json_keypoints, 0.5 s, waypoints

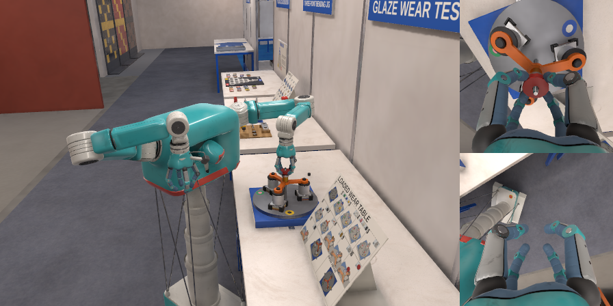R 343 -330 333, 0 0 -100, -40 -92 0, 38, tips 0 -26 123, 26 0 123, 0 26 123, -25 0 123. L 360 218 191, -1 2 -100, 26 97 2, 35, tips 0 24 122, 25 0 122, 0 -25 122, -24 0 122. Base. Camera 1217 -1003 897, -64 66 -38, 73 69 -4
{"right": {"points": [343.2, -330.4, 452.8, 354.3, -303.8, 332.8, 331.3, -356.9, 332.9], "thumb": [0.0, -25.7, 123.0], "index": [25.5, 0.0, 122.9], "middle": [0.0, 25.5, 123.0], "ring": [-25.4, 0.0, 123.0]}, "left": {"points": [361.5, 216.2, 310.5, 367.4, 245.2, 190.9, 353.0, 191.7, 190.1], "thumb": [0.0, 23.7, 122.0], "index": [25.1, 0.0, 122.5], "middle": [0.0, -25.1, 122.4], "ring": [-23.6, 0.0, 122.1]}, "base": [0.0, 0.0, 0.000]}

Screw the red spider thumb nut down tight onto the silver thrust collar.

{"right": {"points": [343.3, -330.0, 452.9, 354.4, -303.6, 332.9, 331.5, -356.4, 333.0], "thumb": [0.0, -25.1, 123.4], "index": [25.7, 0.0, 122.9], "middle": [0.0, 25.1, 123.2], "ring": [-25.1, 0.0, 123.1]}, "left": {"points": [361.7, 216.5, 311.1, 380.5, 221.1, 191.0, 340.4, 216.4, 191.3], "thumb": [0.0, 8.7, 115.5], "index": [0.6, 0.0, 110.5], "middle": [0.0, -0.7, 110.5], "ring": [-0.8, 0.0, 111.1]}, "base": [-0.2, 0.0, 0.000]}
